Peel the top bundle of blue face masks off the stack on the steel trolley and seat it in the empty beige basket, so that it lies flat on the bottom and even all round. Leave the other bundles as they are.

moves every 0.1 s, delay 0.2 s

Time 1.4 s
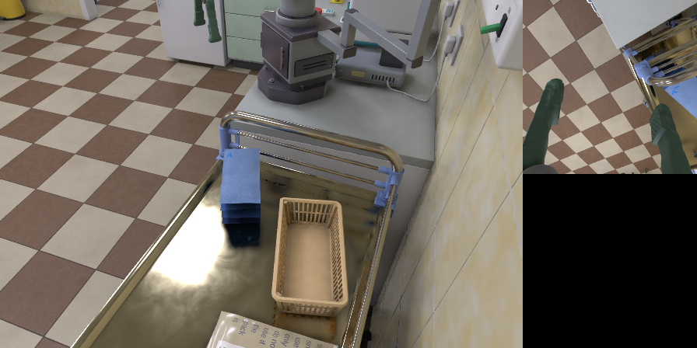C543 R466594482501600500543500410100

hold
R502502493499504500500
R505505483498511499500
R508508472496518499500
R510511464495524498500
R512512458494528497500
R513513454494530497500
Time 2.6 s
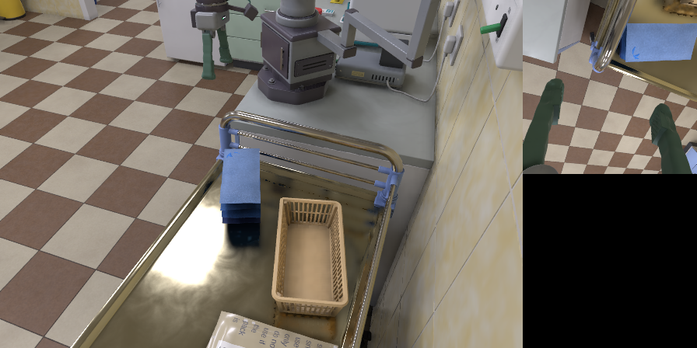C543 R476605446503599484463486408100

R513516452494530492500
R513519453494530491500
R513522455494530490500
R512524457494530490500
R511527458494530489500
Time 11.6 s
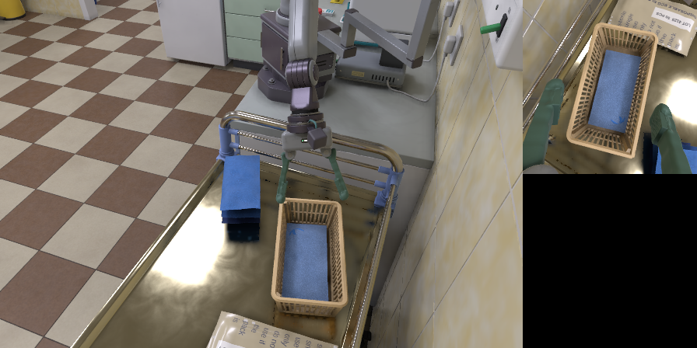C543 R522628370510586450402517510100

done
